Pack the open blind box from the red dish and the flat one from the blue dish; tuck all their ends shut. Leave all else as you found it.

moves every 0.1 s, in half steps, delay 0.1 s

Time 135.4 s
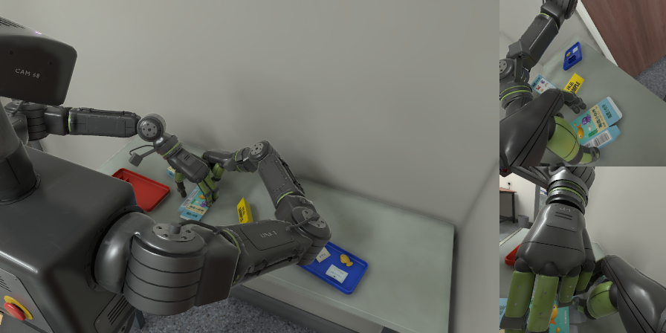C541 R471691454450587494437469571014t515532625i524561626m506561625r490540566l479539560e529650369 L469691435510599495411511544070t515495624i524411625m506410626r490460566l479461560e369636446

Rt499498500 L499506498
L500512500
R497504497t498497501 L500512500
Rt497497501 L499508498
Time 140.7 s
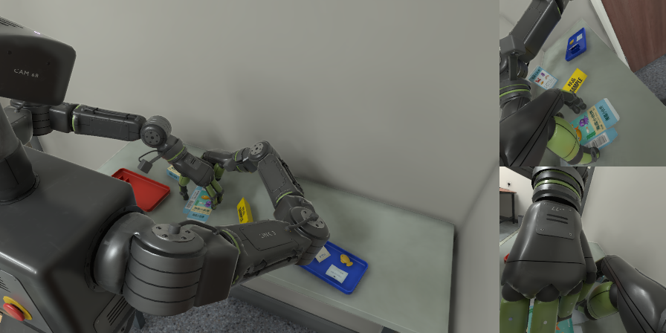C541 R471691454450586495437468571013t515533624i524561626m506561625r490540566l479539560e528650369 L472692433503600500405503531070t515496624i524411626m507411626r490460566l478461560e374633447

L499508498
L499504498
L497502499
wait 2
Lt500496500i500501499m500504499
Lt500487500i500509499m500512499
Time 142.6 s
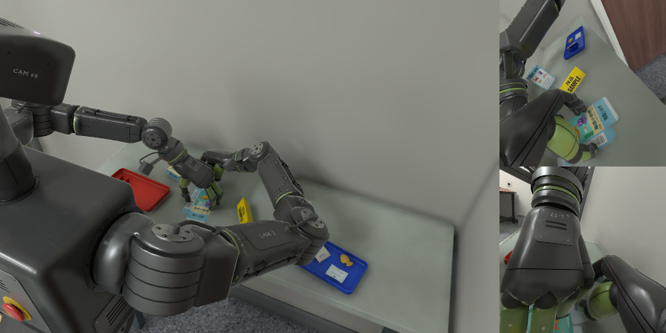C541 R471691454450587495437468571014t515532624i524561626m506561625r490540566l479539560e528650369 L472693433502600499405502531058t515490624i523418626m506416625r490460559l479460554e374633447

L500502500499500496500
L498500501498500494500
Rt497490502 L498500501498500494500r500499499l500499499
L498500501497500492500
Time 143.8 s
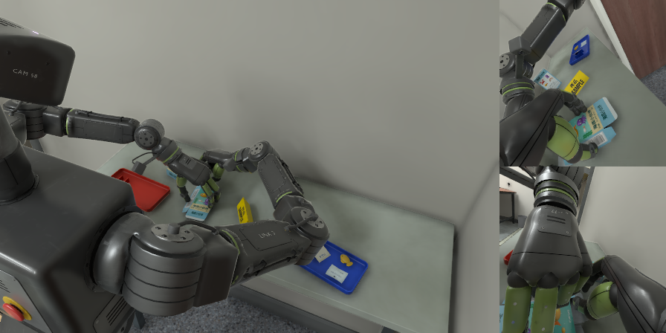C541 R471691454450587495437468571014t515533624i524561626m506561625r490540566l479539560e528650369 L471692433512599496406512531057t515489624i523418626m506416625r490458556l478458551e369635446

Rt497491502 L498500501499500496500
L496500501497500492500
L496500499499500492500
L496498499499500492500
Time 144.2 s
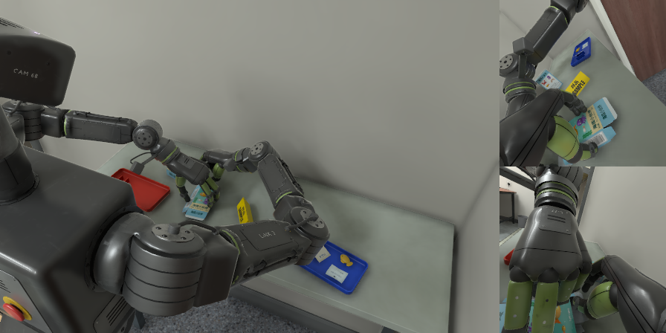C541 R471691454450587495437468571013t515533624i524561626m506561625r490540566l479539560e528650369 L471692433515599494406516531056t515488624i523419626m506416625r490458556l478458551e368636446

L496498501497500492500
L496498501497500492500
L496500499499500492500t501487499m500507499
L496500499499500492500t501489499i500504500
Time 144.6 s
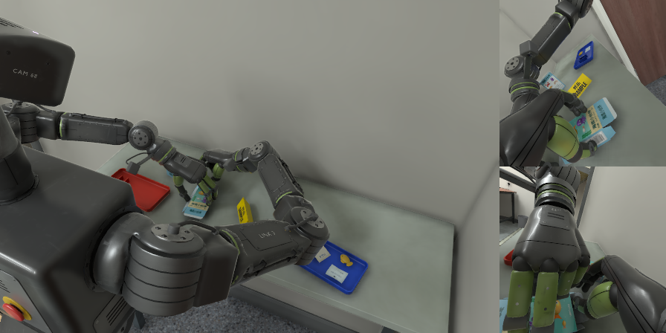C541 R471691454450587495437468571013t515533624i524561626m506561625r490540566l479539560e528650369 L470691434520598493407522531052t515485624i523419626m506417625r490458556l478458551e365637445

Rt497490501 L496500499497500492500t501490499i500503500m500506499
L496500499498500494500t501492500i500502500m500505499
L497500499499500496500t501494500i500501500m500504499
Lt500498500i500499500m500502499
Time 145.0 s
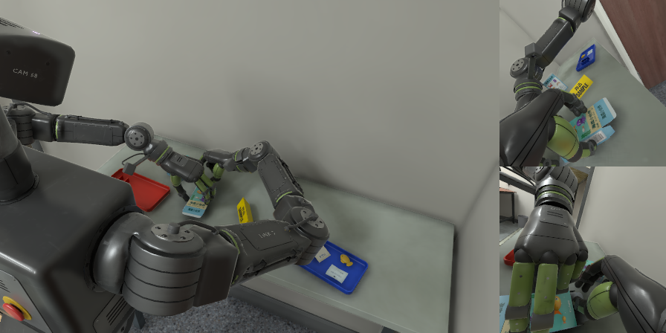C541 R471691454450587495437468571014t515533624i524561626m506561625r490540566l479539560e528650369 L469690434525597492408526530051t515484624i523420626m506418625r490458556l478458551e362639444

Lt500501500i500498500m500501500r500500501l501500501
hold
Li501502499m500502500r500502507l501502506
Rt496491502 Li501502500
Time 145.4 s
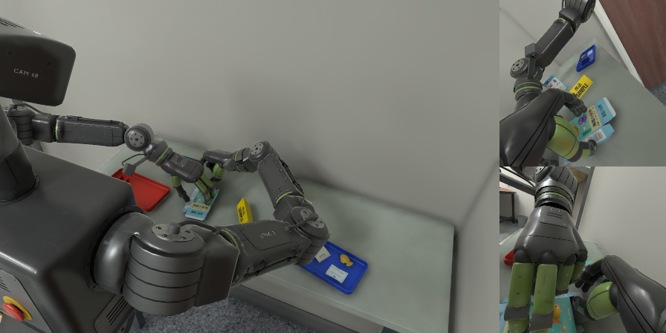C541 R471691454450587495437468571014t515533624i524561626m506561625r490540566l479539560e528650369 L469691434525596492408526530051t515485624i523418626m506419625r490458557l479459552e361639444

Lt500516500i500489500m500489500
Lt500519499r500500502
L500500500t500518499r500500502l500500502
Lt500514499
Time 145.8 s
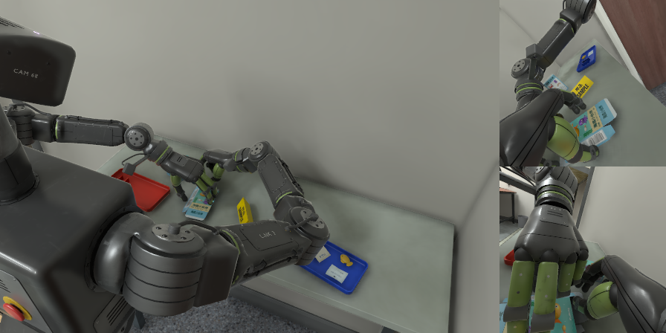C541 R471691454450587495437468571013t515533624i524561626m506561625r490540566l479539560e528650369 L470690434525596492408527530071t515495625i524409626m506410625r490460563l479460557e361639444

Lt500511499r500500502l500500502
Lr500500502
L497506499
Rt497490502 L501506497t500505499
L505508496502500506500t500503499
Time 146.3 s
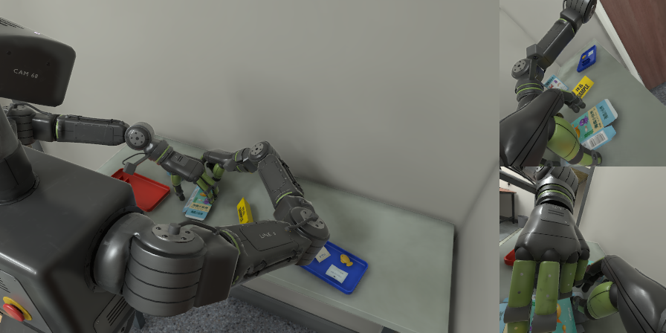C541 R471691454450586495437468571013t515533624i524561626m506561625r490540566l479539560e528650369 L470690434525596492408526530080t515503624i523408626m506408625r490460566l479461559e362639444

L509512495505500519500t500501499
Rt497490502 L511514494508500527500t500500499
L511512496510500528500t500498500
L508508497508500523500t501496501
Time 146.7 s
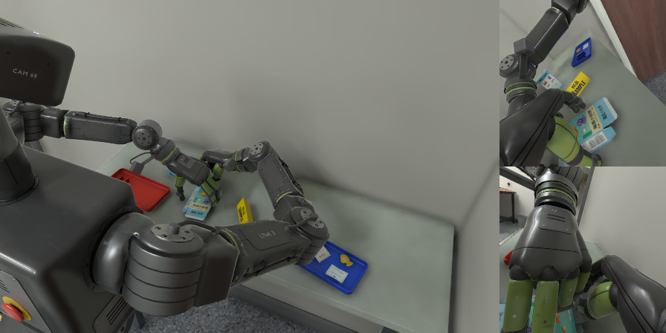C541 R471691454450587495437468571013t515533624i524561626m506561625r490540566l479539560e528650369 L471692433512599495406513531082t515505623i523408626m506408625r490460566l479461559e369635446

Lt500495501
L499498498t500496501
L499498498t500497501
Lt500497501
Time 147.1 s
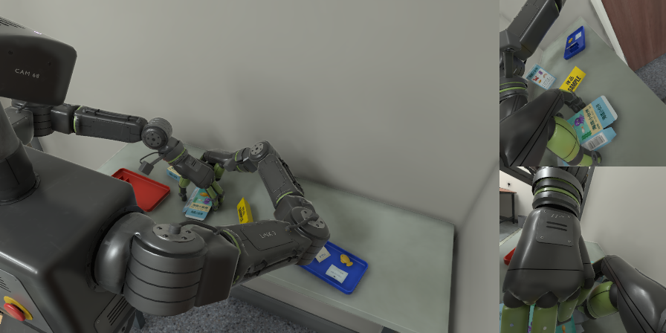C541 R471691454450587495437468571013t515533624i524561626m506561625r490540566l479539560e528650369 L472693433502600499405502531078t515501624i523408626m506408625r490460566l479461559e374633447

L499498498500500500500t500497500
hold
Rt496489501 Lt500495500i500504500m500505500
Lt500495500
L498500501t500495500i500504500m500505500
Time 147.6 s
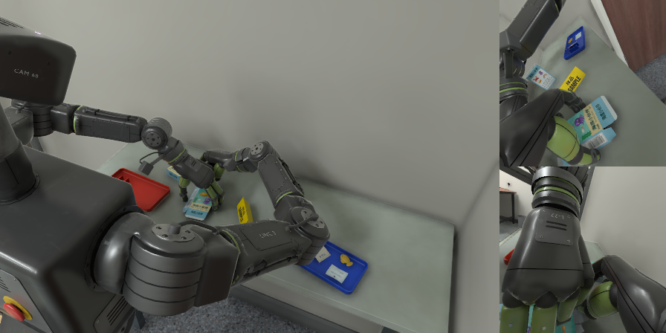C541 R471691454450587495437468571013t515533624i524561626m506561625r490540566l479539560e528650369 L472693433502600499405502531072t515497624i523410626m506410625r490460566l479461559e374633447

L496500501t500495500i500504500m500505500
L494500500499500498500t500495500i500504500m501500500
L494500500t500495500i500504500m500499500
Rt496490502 L494500500499500498500t500495500i501500500m500498500
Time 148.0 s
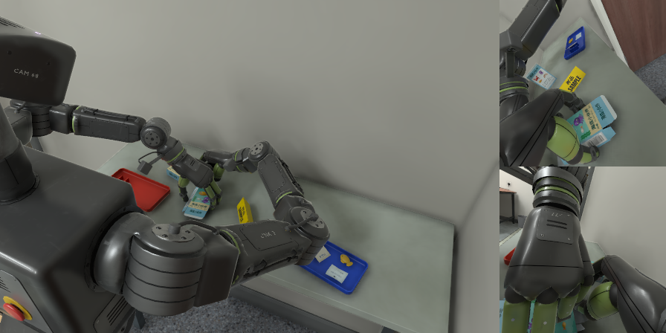C541 R471691454450586495437468571014t515533624i524561626m506561625r490540566l479539560e528650369 L471693433503600499405503531064t515493624i523414625m506414625r490460566l479461559e373633447

L496500499499500496500t500495500i500499500
L496500499t500495500e496496501
Lt500494500e501494502
Lt500496500i500502500m500502500
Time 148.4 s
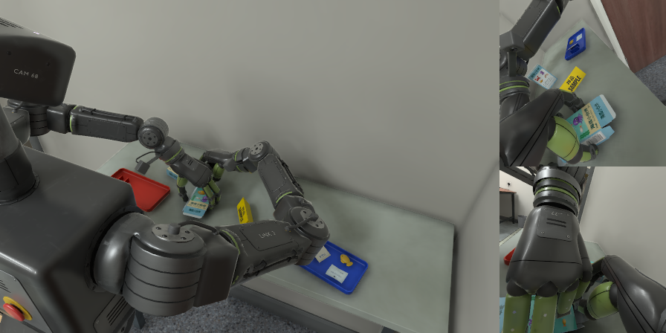C541 R471691454450587495437468571014t515533624i524561626m506561625r490540566l479539560e528650369 L470693433504600498405504531062t515490624i523413625m506413625r490460566l479461559e372633447

Lt501490500i500506500m500505500r500500498l500500499
Lt501484499i500509500m500508499r500500497l500500497
Lt501483498m500507499l501500497
Rt497490502 Lt501481498i499509500m500508499r500500497
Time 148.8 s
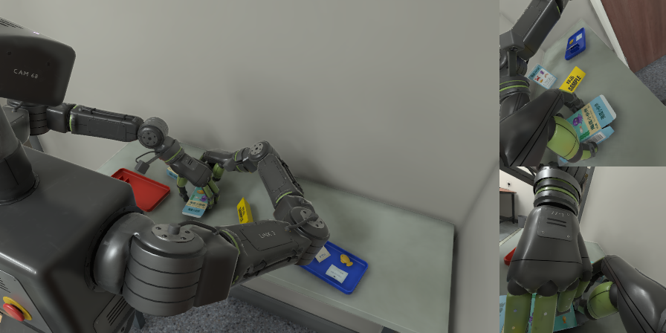C541 R471691454450587495437468571014t515533624i524561626m506561625r490540566l479539560e528650369 L470693434504600498405504531055t515487624i524417625m506418625r490460564l479460557e372632447

Lt501481497i499508499r500500497l501499498
Lm500507499l500500498
Lr500500497l500500498
Ll500500498
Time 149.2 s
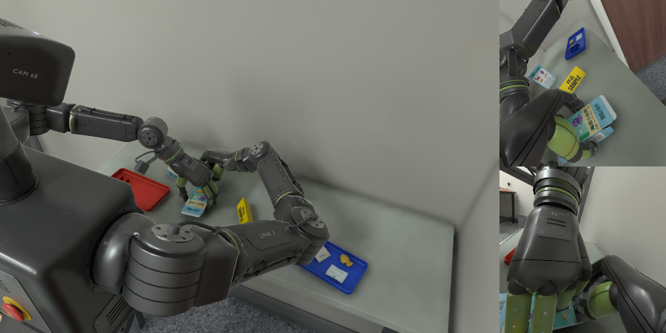C541 R471691454450587495437468571014t515533624i524561626m506561625r490540566l479539560e528650369 L470693434504600498405504531053t515487624i523419625m506419625r491460561l479460555e372632447

L501500497t501478497i500507500m500507499r499500497l500499498
L499498498498500494500i500508500l500499498
L499498498499500492500r500499498
L497498499499500492500l500499499
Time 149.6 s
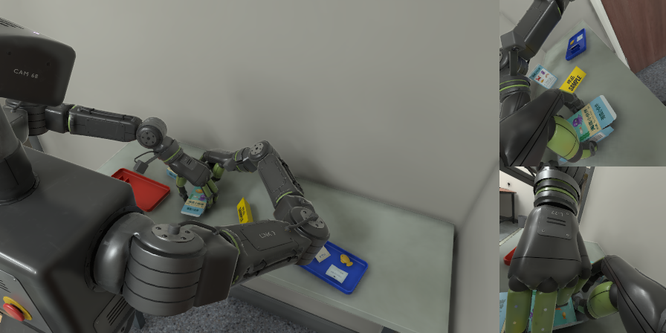C541 R471691454450587495437468571014t515533624i524561626m506561625r490540566l479539560e528650369 L470693434506600498405506531052t515486624i524419626m506419625r490460558l479459552e371632447

L497498499497500492500
L497498499m500508498r500499499l500499499
L499498498499502496500
hold
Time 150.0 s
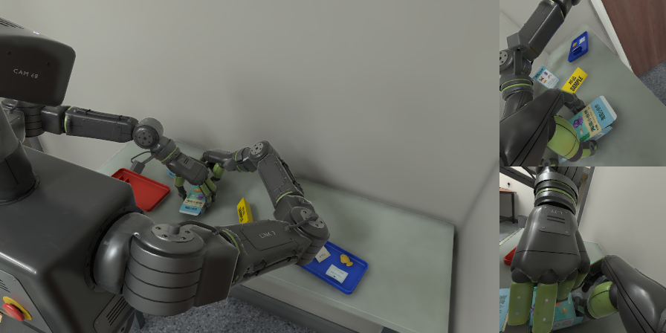C541 R471691454450587495437468571014t515532625i524561626m506561625r490540566l479539560e528650369 L469692434509600497405509531051t516485624i524418626m506419625r490458557l478458551e368633447

Lt499480496r499498499
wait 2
Rt497491501 L501498497499500496500
L499498498498500494500
hold
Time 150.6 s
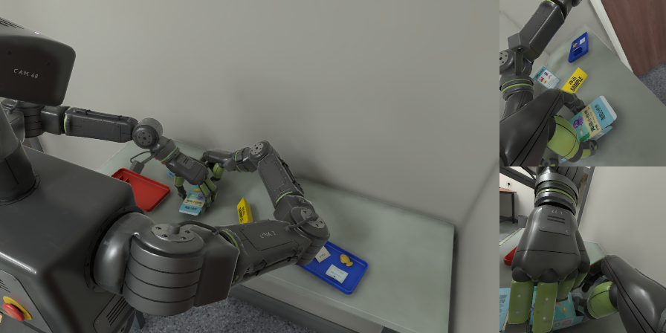C541 R471691454450587495437468571014t515532624i524561626m506561625r490540566l479539560e528650369 L469692434510599496405511531051t516484624i524418626m506419625r490457556l478458551e367634446

Lt499486498i500507499m500506499
Lt500496500i500503500m500502500
Lt500501500i500499500m500499500
L501498496t500503500i500497500m500497500
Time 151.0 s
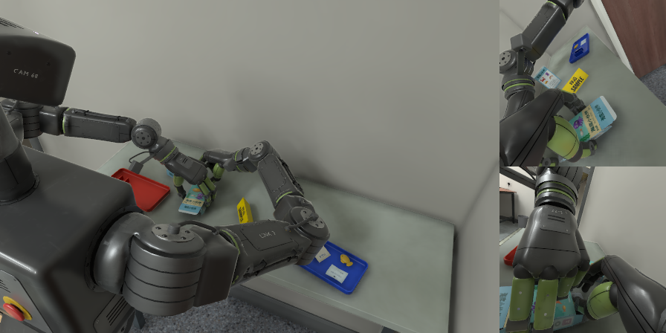C541 R471691454450587495437468571014t515532624i524561626m506561625r490540566l479539560e528650369 L469692434511599496405512530051t516484624i524418626m506419625r490457556l478458551e367634446

Lt500505500i500495500m500495500
L500498500t500507500i500495500m500495500r500502504l500502504
Lt499508500i500499500m500498500l500501503
Rt497484501i500507500m500507500 Lr500502507l501502506
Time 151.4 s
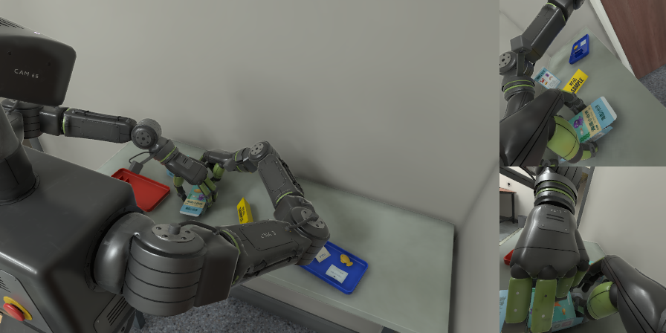C541 R471691454450587495437468571014t515533624i524561626m506561625r490540566l479539560e528650369 L469692434511599496406512531060t516489624i524413626m506414625r490457556l478458551e367634446

R499504496t497482501 Lt499504500r500500504l500500503
R499496498t497481501 Lt499503500r500500504l500500503
R505482507t497482501 Ll500500502
R511468517t498486501 Lr500500502
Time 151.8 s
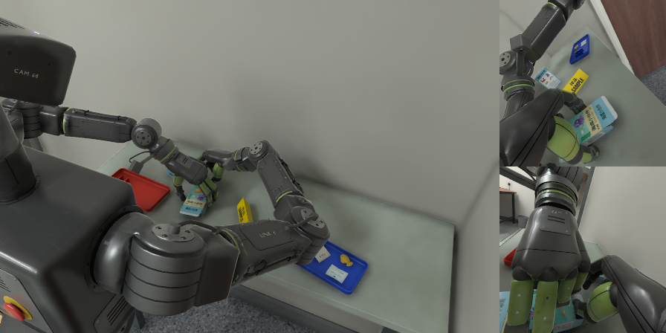C541 R470691455450587494437468571027t515525624i524568626m506568625r490540566l479539560e528650370 L469692434512599496406512531065t515494624i524414626m506414625r490459563l478460557e367634446

R520450508501502497500t500497500 Lt499501500r500500502
R531440487500504494500t502509500 Lt499500500l501500501
R547442464500510487500t502512500e556454461 Lr500501501
R555450446499514479500 Lt499499500l501501501
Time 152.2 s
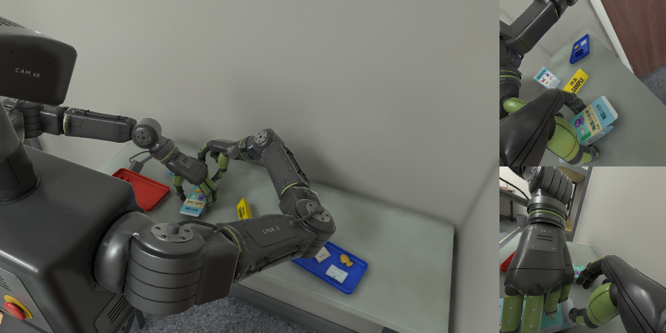C541 R475682455452588495437470572037t513516625i524568626m506568625r490540566l479539560e532645369 L469692434511599496406512531065t515494624i524414626m506414625r490459565l478460558e367634446

R559458434499516475500
R558464432499516473500
R558468430497518474500 Lt500498500
R558470430497518475500
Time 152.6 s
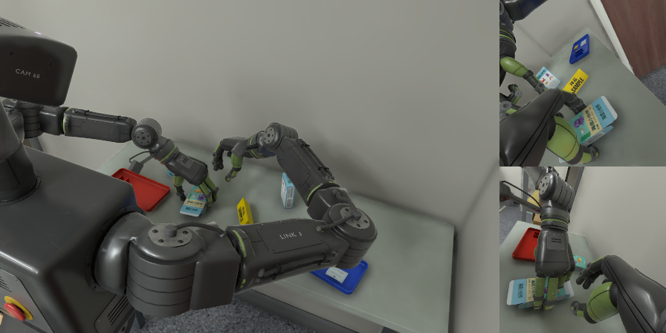C541 R488673442469595499442482579028t515525625i524568626m506568625r490540566l479539560e546633355 L469692434511599496406512531065t515494624i524414626m506414625r490460566l479461559e367634446

R556474431497516475500
R555474429497516474500 Lt500498500
R554476427497516474500
R554480432497516475500e513464431 Lt500497501
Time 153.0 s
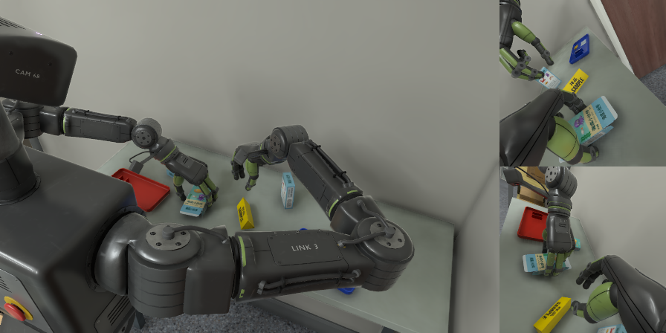C541 R502667427488599501451493587028t515525625i524568626m506568625r490540566l479539560e553624338 L469692434511599496406512531065t515494624i524414626m506414625r490460566l479461559e367634446

R541486449498510484500
R525490468 Lt500497500
R510494486
hold
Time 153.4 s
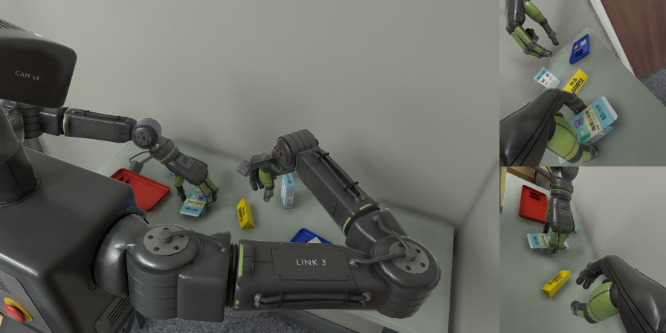C541 R512664416500600501458500591028t515525625i524568626m506568625r490540566l479539560e554619326 L469692434511599496406512531063t515492625i524414626m506414625r490460566l479461559e367634446

R497498499
hold
hold
hold
L499498496515498499500
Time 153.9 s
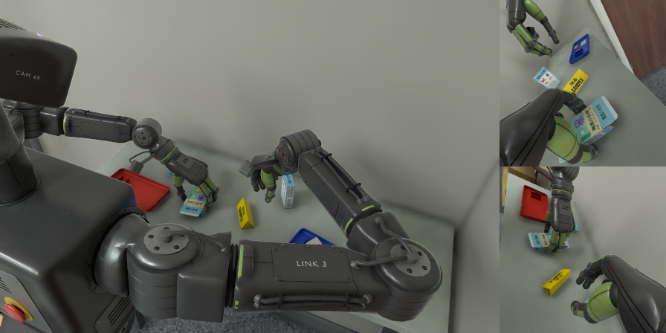C541 R512664415500600500457500590028t515525625i524568626m506568625r490540566l479539560e554619325 L469692434511599496406512531063t515491624i524414626m506414625r490460566l479461559e367634446

L498498494527496499500t501500500
L499498492531496497500t500501500
L499496492532496499500
L499496492533496499500
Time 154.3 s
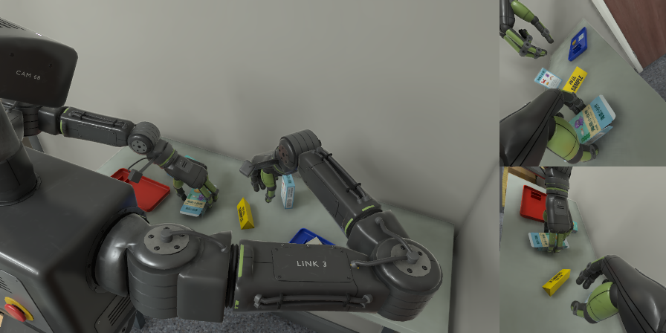C541 R512664415500600500457500590028t515525625i524568626m506568625r490540566l479539560e554619325 L469692434512599512405508530062t515491624i524414626m506414625r490460566l479461559e367633447

L500498494531496497500
L501498497518496498500
hold
hold
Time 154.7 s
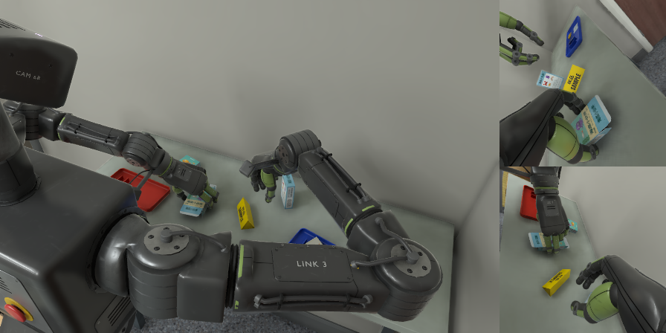C541 R512664415500600500457500590028t515525625i524568626m506568625r490540566l479539560e554619325 L470692433512594532404503528063t515492624i524414626m506414625r490460566l479461559e368635446

Lt500495500i500503500m500505500
hold
Lt500495500i500503500m500505500
Lt500496500i500504500m500505500
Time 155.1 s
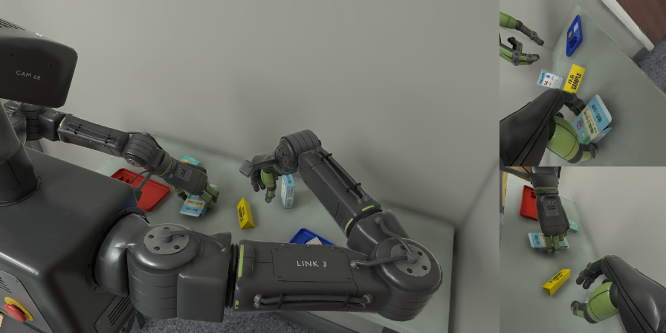C541 R512664415500600500457500590028t515525625i524568626m506568625r490540566l479539560e554619325 L470692433512594532404503528057t515488624i524416626m506417625r490460566l479461559e368635446

Lt500501500m500501500
Li500504500
Lt500496500i500500499m500502500
Lt501488499i500502499m500505499r500500498l500500498
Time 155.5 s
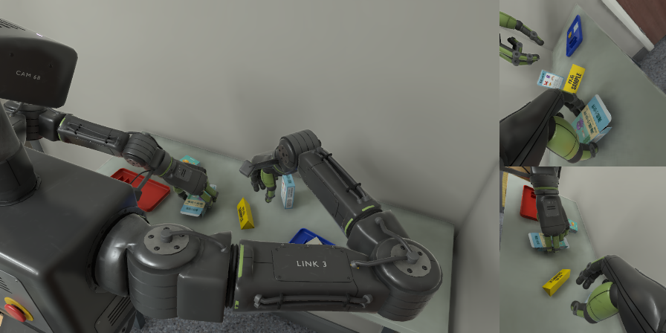C541 R512664415500600500457500590028t515525625i524568626m506568625r490540566l479539560e554619325 L470692433512594532404503528055t515489624i524419626m506419626r490460566l479461559e368635446

Lt501482498i499505499m500508498r500500497
Li499507500l501500497
Lt501484498i499508500m500510498r500500497l501499497
Lr500500497
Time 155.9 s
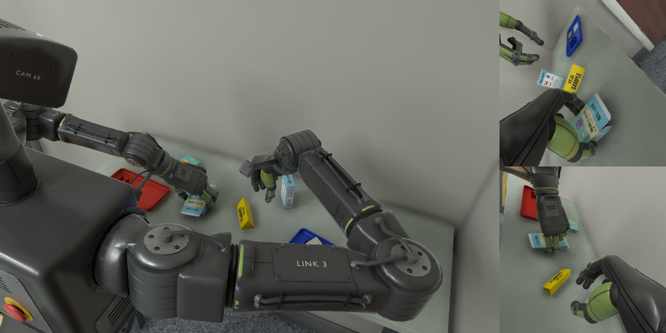C541 R512664415500600500457500590028t515525625i524568626m506568625r490540566l479539560e554619325 L470692433512594532404503528052t515486624i523419625m506420625r490460563l479461557e368635446

Lt500484498i500508499l500500498
Lr500500497l500500498
hold
Lr500499497l500499498
hold
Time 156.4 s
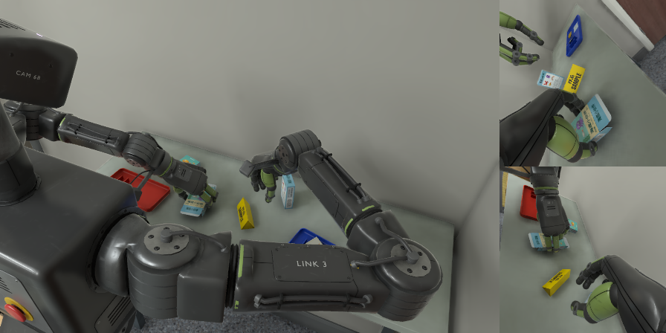C541 R512664415500600500457500590028t515525625i524568626m506568625r490540566l479539560e554619325 L470692433512594532404503528051t515486624i524420625m507420625r490460559l479460553e368635446

L496496499
Lr500499498l500499499
L496498499
hold
Lt501483497r500498499l500499499
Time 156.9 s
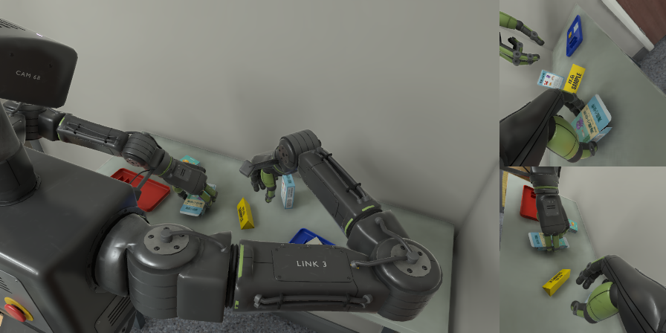C541 R512664415500600500457500590028t515525625i524568626m506568625r490540566l479539560e554619325 L469692434512594532404503528051t515486624i524420625m507420625r490458556l478459552e368635446

hold
R506494494 L497488499
R522486484 L496470501
R535476473499498496500 L493448511498502501500
R540468462496490489500 L488430526492506503500
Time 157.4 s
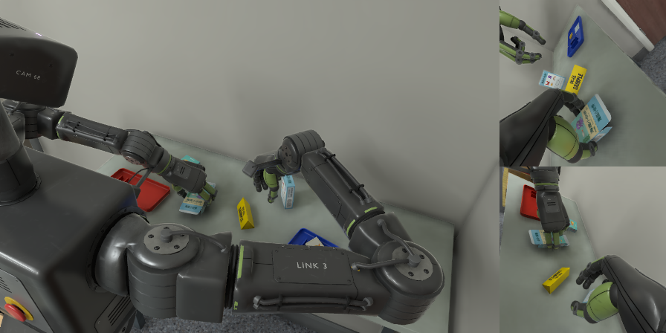C541 R515663414500600500457500590028t515525625i524568626m506568625r490540566l479539560e554618322 L469689434512594532404503528051t515486624i524420625m507420625r490457556l478458551e367634446

R523464464493482481500 L482424545485510505500
R494466472492478477500 L477430559477512508500
R469472484492476473500 L474440569473514508500
R454480495492476471500 L471448574473516508500
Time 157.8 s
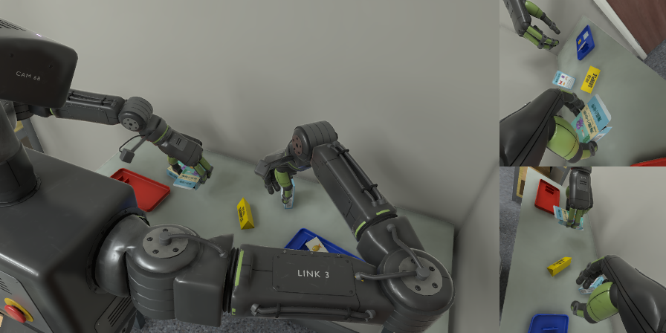C541 R520656406512599497448509585028t515525625i524568626m506568625r490540566l479539560e554615319 L466674443510597522406502534051t515486624i524420625m507420625r490457556l478458551e364621448

R448488504494476472500 L468456577473518508500
R447492506494474472500 L469462579473518508500
R446494509496474472500 L473472565477514506500
R446498511499474473500 L480482545485510505500
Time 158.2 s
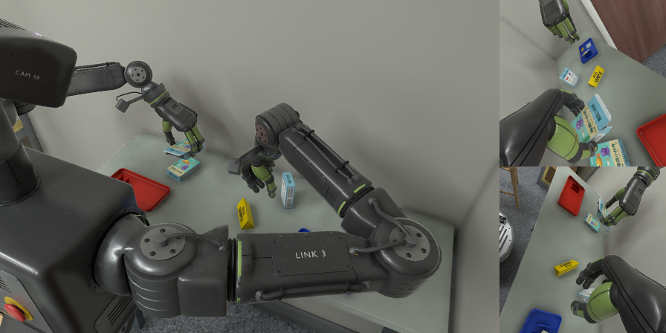C541 R511654406534594497436526573028t515525625i524568626m506568625r490540566l479539560e554614332 L460665459506600500411505545051t515486624i524420625m507420625r490457556l478458551e366619449

R447500513499474473500e483482576 L487492524492506503500
R447500513501474472500e477480578
R448500515502474471500e475490577 L497498499
R450504516503474473500e468494575 L499498498501500502500
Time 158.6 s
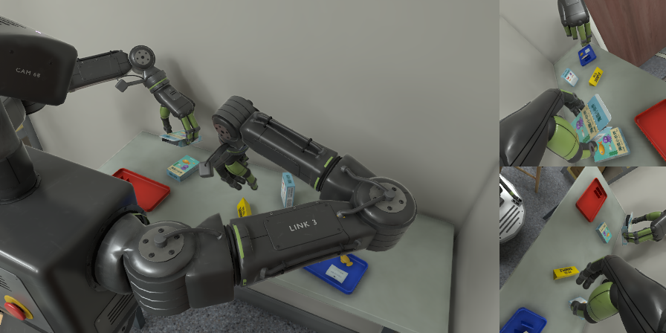C541 R500653410553584505430541559028t515525625i524568626m506568625r490540566l479539560e551610349 L457662466504600492413507549051t515486624i524420625m507420625r490457556l478458551e370619449

R451504518503474473500
R453504517506474475500 Lt502483498
R455504516506474475500
R456506518506472475500
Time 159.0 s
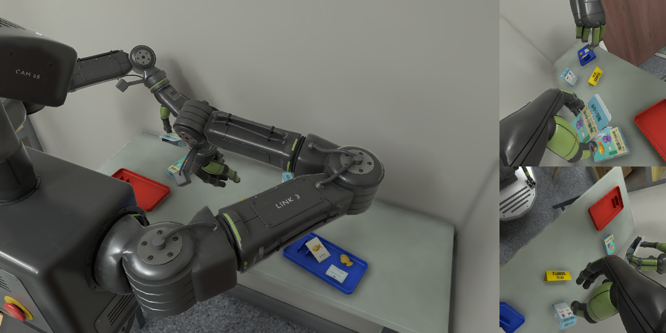C541 R490654415567572519430554547028t515525625i524568626m506568625r490540566l479539560e543609366 L457662466503600492413506550051t515486624i524420625m507420625r490457556l478458551e370619449

R458508519508472476500
R460508519510472475500
R461508521511472477500
R463508522511472477500
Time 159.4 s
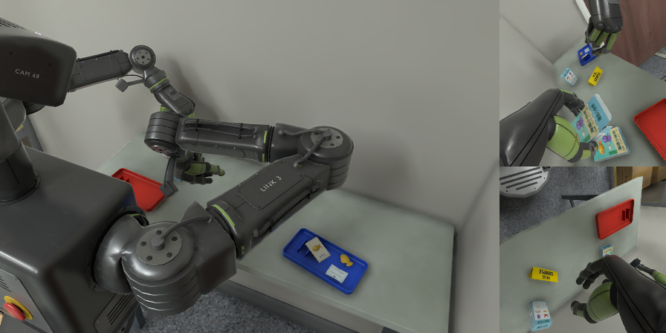C541 R481655420574556538433565536028t515525625i524568626m506568625r490540566l479539560e534607378 L457662466503600492413506549051t516486624i524420625m507420625r490457556l478458551e370619449

R466510523511472477500
R466510523513472478500
R468510522513472478500
R470510524514472480500
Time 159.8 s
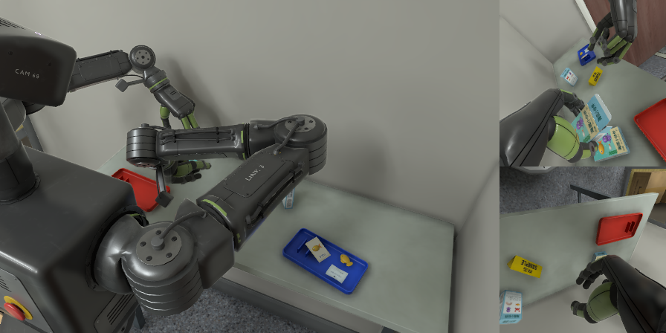C541 R473657426572539558438574528028t515525625i524568626m506568625r490540566l479539560e525607386 L457662466503600492413506549051t516486624i524420625m507420625r490457556l478458551e370619449

R473510525514472480500
R475512524514470480500
R477512525515470482500e483494511
R478512527517470483500
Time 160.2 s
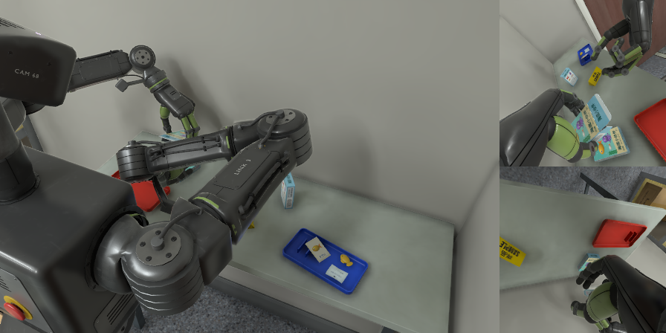C541 R466659433562521575445580523028t515525625i524568626m506568625r490540566l479539560e519607390 L457662466503600492413506549051t516486624i524420625m507420625r490457556l478458551e370619449

R480512526517470483500
R480514526515470484500
R481512530515470484500e508528497
R482514534517470483500e518552491 Le504500501
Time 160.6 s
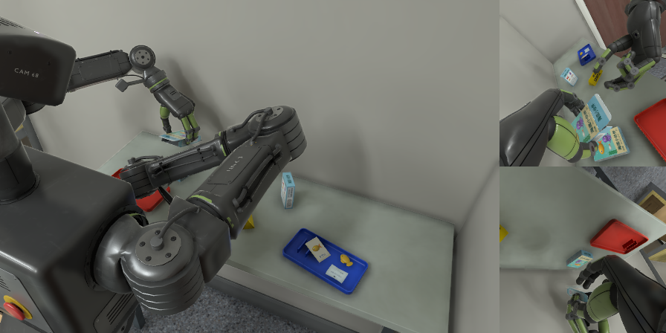C541 R461662440545503589451584522028t515525625i524568626m506568625r490540566l479539560e516607392 L457662466503600492413506549051t516486624i524420625m507420625r490457556l478458551e370619449

R485514535515478488500e510550492
R486512533507488495500
R489506521
R494502506 L499500496
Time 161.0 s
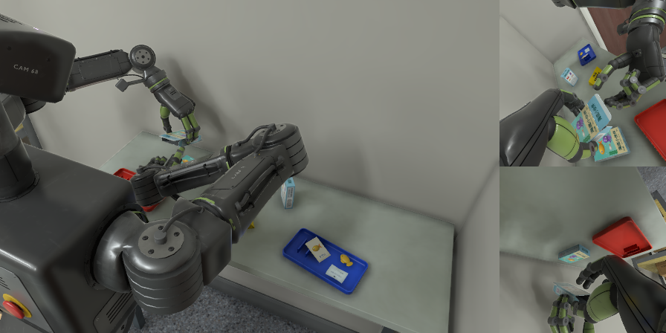C541 R456664448530491595455586523028t515525625i524568626m506568625r490540566l479539560e518616391 L457662466503600492413506549051t516486624i524420625m507420625r490457556l478458551e370619449

R497498499500500500500
hold
hold
hold
hold
